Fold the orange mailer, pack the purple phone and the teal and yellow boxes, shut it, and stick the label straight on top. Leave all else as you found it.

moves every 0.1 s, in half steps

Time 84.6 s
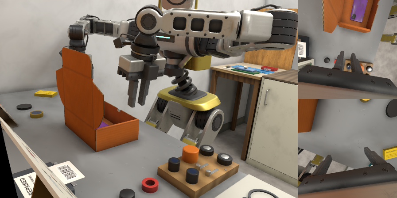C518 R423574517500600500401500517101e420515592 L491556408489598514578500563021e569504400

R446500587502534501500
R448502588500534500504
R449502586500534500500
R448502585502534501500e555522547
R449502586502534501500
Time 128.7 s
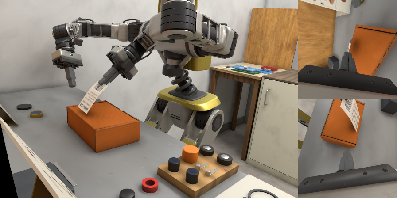C518 R429566479529585455455471416000e412518576 L459557457438564455551577538000e515501416

hold
R518508476 L500512500
R536516452 L502526501
R541518443 L508530505
R540516445 L517528511
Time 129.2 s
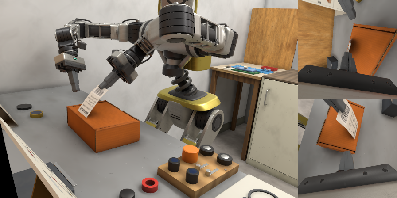C518 R434568472529585456455471415000e410519567 L459561457438564455551577538000e513504417

R542516446 L519530515
R541516443 L517534514
R540518445e498500437 L516536513
R540518445 L513538509e482508517
R540516445 L510538506e481496519
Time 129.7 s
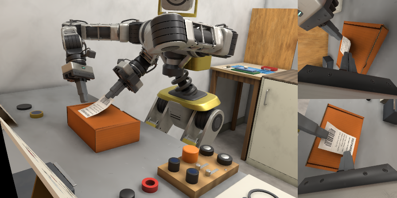C518 R445573457529585456455471415000e409520548 L464570461438564455551577538000e509509420

R538518448 L505536503e484504518
R523524467 L503524502
R508530491
R499520502
R499508502500498500500 L500500500501500498516
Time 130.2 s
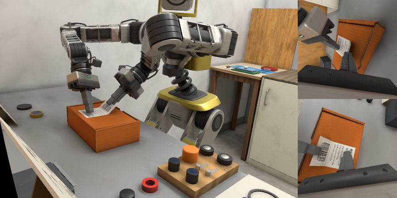C518 R451579448529585455455471416000e410523539 L465576462438564455551577538000e507510422

L500500500
hold
hold
L503498502
L526490515500500496500e494490506
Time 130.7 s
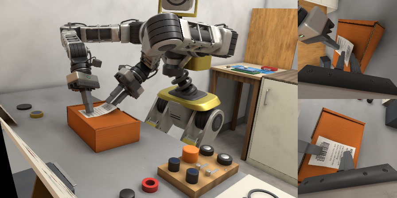C518 R451579448529585455456471415000e410523539 L465576462438564455552577539016e507510422

L550482523505502489513e496460509
L555478492515506469500e550428470
L553478455526512448511e622424422
R499498502 L549476432531520451500
R501486503 L542478420529524466510
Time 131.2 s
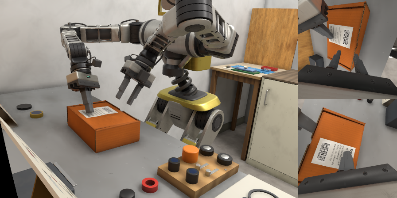C518 R451579448529585456456471415000e410523539 L479570456459587472576549543040e529495409

R523482520 L538480415524528477500
R549488539 L536480411520530484510
R543508533 L535482408518530488500
R516524513 L535484408518530488510
R502524501 L537484410519530486500
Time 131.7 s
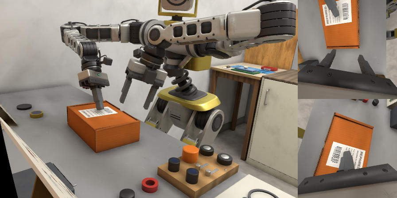C518 R459579454529585456456471415000e410523541 L489565431470595501592529528070e571501401

R500508500 L537482412518530488500
R500496500 L525488442513520491500
R502484501 L509498479
R524480518 L501500498
R550488537 L500500500498502499500e497492501
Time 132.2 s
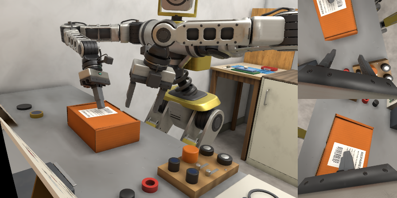C518 R461577455529585456456471415000e410522542 L494562419477596514596521517070e579504402

R542508532
R516526513
R503526502
R500510500e500500500
R500484500e499482497
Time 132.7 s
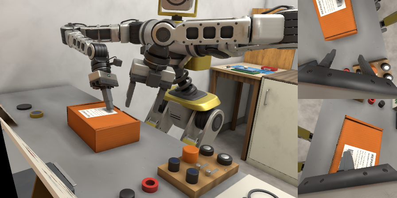C518 R467580459529585455456470415000e410523543 L494562419477596514597521516070e578503402

R499458502
R486442515502502501500
R468444532505504503512
R451460550507506504500
R439476561508506505531
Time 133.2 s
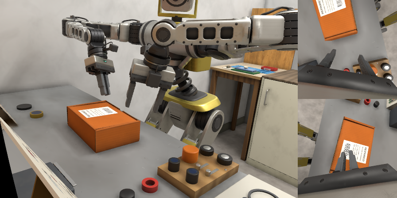C518 R460567466526587458454472416012e409516551 L494562418477596514597521516070e578504402

R433484567510508506500
R432486568512508508520e508484579
R432486568512506508500
R435486568511506505519
R456490546508506503500
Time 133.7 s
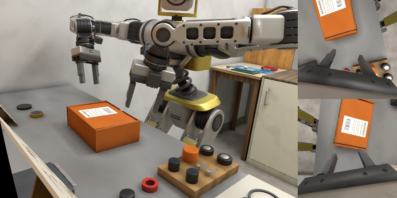C518 R443563483519591464450477416065e412513574 L494562419477596514597520516070e578503402

R485496516
R499500502 L500500500
hold
hold
hold
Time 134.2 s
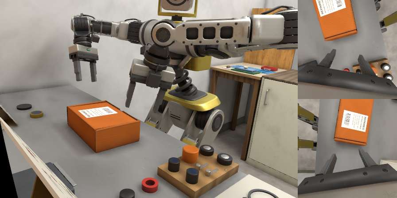C518 R440562487517592466449479417070e413513576 L494562419477596514597520516070e578503402

hold
hold
hold
hold
hold
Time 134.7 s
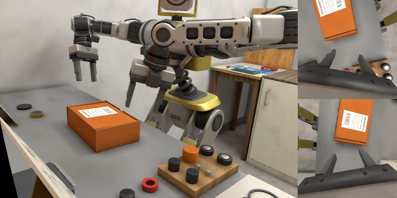C518 R440562487517592466449479417070e413513576 L494562419477596514597520516070e578503402

done
